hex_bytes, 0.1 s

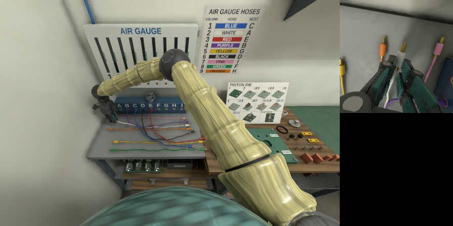R -397 631 583, -1 100 1, 13 -1 99, 13. Base. Camera 1564, 0 70 72, 100 0 0

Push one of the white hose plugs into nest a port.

8068177967F88088D9FFF800800800
